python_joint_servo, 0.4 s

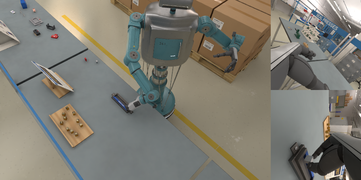R joints 81 9 -107 48 -127 104 -104, 537 -269 51, -51 -45 -73, 68 -73 -2, 6, tips 15 31 124, 16 59 125, 6 44 64. L joints 2 53 36 139 78 -61 88, 417 281 384, 39 -89 -25, -90 -42 8, 96, tips 15 12 123, 21 -106 124, 4 -106 125. Torso joints 357. Base. Camera 1325 -231 1251, -61 1 -79, -4 100 3
right.servo_j([1.417, 0.148, -1.867, 0.834, -2.212, 1.817, -1.811])
right.gripper.move(0.006)
right.move_thumb(0.015, 0.031, 0.124)
right.move_index(0.016, 0.059, 0.125)
right.move_middle(0.006, 0.044, 0.064)
left.servo_j([0.026, 0.916, 0.629, 2.422, 1.367, -1.065, 1.532])
left.gripper.move(0.096)
left.move_thumb(0.015, 0.012, 0.123)
left.move_index(0.021, -0.106, 0.124)
left.move_middle(0.004, -0.106, 0.125)
torso.move(0.357)
base.move(0.000, 0.000, 0.000)

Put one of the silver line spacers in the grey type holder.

right.servo_j([1.405, 0.131, -1.871, 0.797, -2.216, 1.799, -1.821])
right.gripper.move(0.000)
right.move_thumb(0.016, 0.037, 0.122)
right.move_index(0.017, 0.053, 0.124)
